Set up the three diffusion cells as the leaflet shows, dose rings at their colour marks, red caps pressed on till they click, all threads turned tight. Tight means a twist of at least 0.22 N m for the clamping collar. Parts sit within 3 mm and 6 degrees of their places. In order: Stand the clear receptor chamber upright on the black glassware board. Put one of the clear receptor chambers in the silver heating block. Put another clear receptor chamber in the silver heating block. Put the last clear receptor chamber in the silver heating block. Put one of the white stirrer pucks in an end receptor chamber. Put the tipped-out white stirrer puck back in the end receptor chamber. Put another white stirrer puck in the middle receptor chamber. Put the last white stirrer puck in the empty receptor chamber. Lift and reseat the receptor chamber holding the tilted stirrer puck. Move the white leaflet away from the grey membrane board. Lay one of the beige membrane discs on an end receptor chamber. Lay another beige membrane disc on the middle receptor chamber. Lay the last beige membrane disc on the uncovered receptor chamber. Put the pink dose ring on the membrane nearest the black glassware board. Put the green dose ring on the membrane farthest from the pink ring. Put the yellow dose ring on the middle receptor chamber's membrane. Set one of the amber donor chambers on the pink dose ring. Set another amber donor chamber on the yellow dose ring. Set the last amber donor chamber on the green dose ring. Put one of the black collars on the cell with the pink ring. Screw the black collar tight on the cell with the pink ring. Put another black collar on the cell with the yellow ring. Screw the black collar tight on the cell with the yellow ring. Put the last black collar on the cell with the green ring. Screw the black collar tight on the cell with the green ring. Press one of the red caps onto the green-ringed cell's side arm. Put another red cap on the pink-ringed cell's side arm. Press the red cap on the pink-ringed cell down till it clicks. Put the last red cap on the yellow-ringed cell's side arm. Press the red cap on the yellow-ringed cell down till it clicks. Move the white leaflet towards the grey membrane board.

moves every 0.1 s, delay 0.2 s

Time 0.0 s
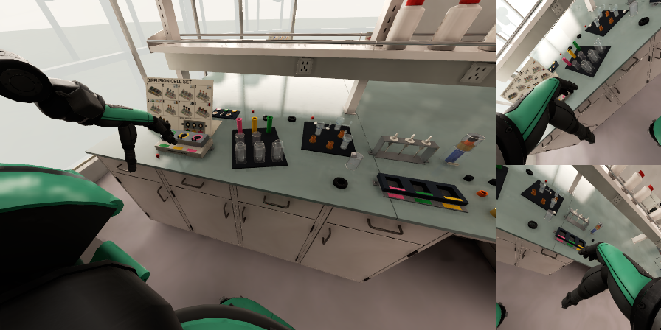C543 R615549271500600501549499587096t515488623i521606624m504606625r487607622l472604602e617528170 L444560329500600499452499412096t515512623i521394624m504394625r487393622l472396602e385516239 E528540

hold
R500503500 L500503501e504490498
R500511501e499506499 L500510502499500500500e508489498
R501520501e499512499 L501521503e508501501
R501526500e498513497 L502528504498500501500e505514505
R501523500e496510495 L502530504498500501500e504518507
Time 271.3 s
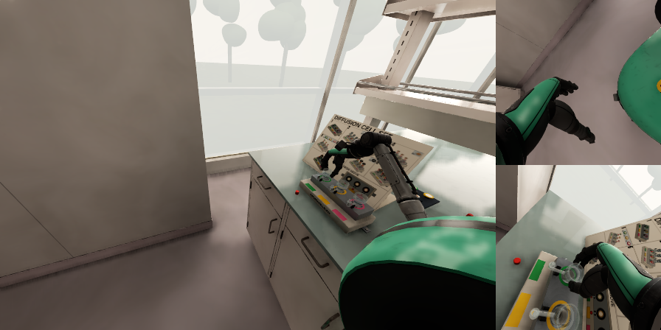C533 R596594394496600502482498598034t515522624i525572626m507570625r490543556l478542551e601575291 L424728204493598481546486412096t515512623i521394624m504394625r487393622l472396602e461602165 E468528

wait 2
Rt502517496i498491498m500493498
Rt501506499i499496499m500497499
Rt500499500i500501500m500501500
Rt500499500m500501500
Rt500499500i500502500m500502500
Rt500498500i500502500m500502500
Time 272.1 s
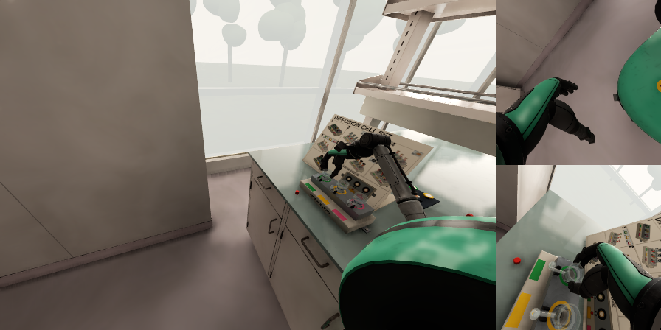C533 R596594394496600502482498598037t515520624i524573626m507572625r490543556l478542551e601575291 L424728205493598481546486412096t515512623i521394624m504394625r487393622l472396602e461602165 E468528

Rt500495500i500505500m500505500r500499501l500500501
Rt500491500i500508500m500509500r500498504
Rt500493500r500499503l501498505
Ri499504500r500499506l500499503
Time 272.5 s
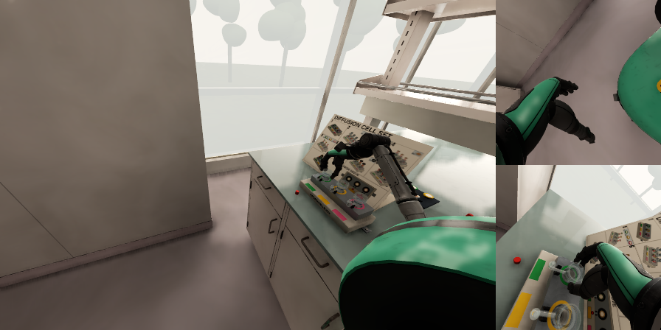C533 R596595394496600501482498598049t515515624i524579626m507578625r490542557l478542552e601575291 L424728204493598481546486412096t515512623i521394624m504394625r487393622l472396602e461602165 E468528

Rt500499500r500499505l501498504
Rr500500504l501498503
R500498500r500500502l501499503
R500493500r500500502
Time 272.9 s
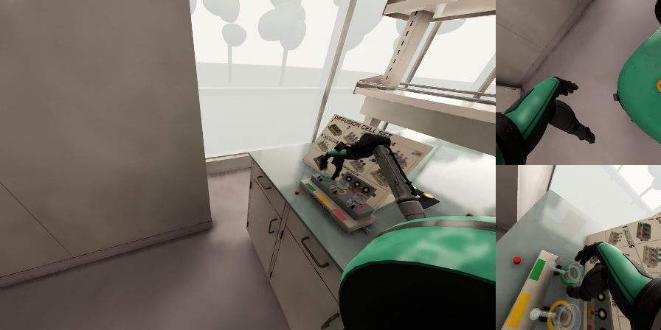C533 R596595394496600502482498598056t515511624i524583626m507582625r490540563l479539557e601575291 L424728204493598481546486412096t515512623i521394624m504394625r487393622l472396602e461602165 E468528

R500487500
R500482499l500500501
R500480500
R498476501499500500500
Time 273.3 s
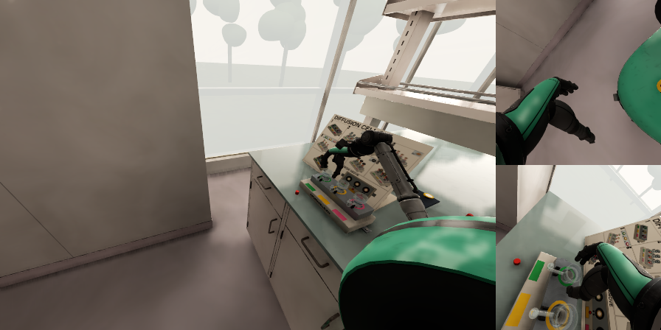C533 R596591393496600502482498598056t515511624i523583626m507582625r490541565l479539559e601574291 L424728204493598481546486412096t515512623i521394624m504394625r487393622l472396602e461602165 E468528

R495471502496501500500e506477511
R489462504495502499500
R483454505494503499500
R478453505494503499500
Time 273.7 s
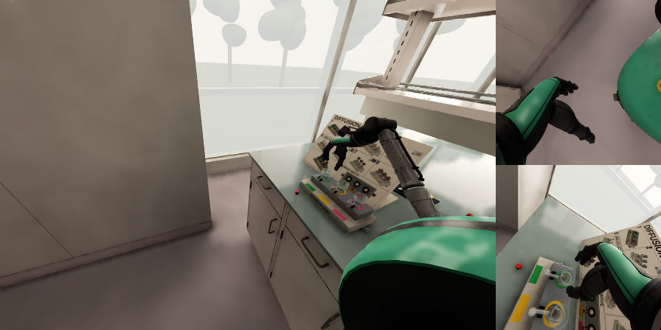C533 R594579394497600497483502599056t515511624i523583626m507582625r490541566l479539559e603565296 L424728205493598481546486412096t515512623i521394624m504394625r487393622l472396602e461602165 E468528

R477455505495502499500
R478462503496502499500
R481468502497502499500
R482472502497502500500
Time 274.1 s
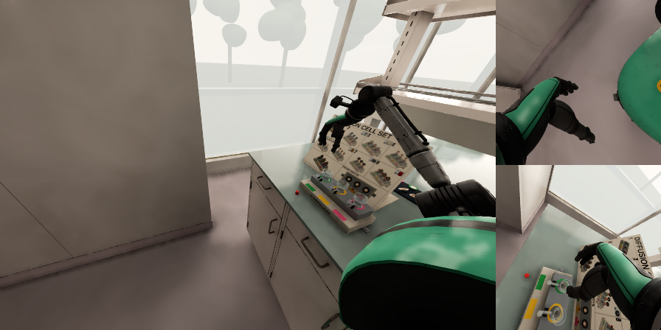C533 R585561396499599490487510599056t515511624i523583626m507582625r490541566l479539559e604547303 L424728205493598481546486412096t515512623i521394624m504394625r487393622l472396602e461602165 E468528

R479469503496502500500
R473464503495502499500
R471462502495502499500
R476467501496503499500
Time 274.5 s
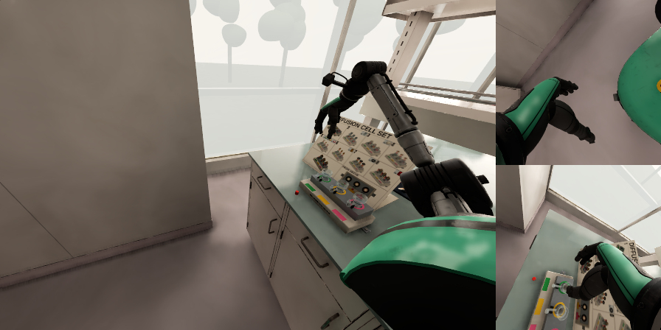C533 R576548396499599484490516598056t515511624i523583626m507582625r490541566l479539559e594544313 L424728205493598481546486412096t515512623i521394624m504394625r487393622l472396602e461602165 E468528

R485477500497502499500
R494489500498501499500
hold
hold
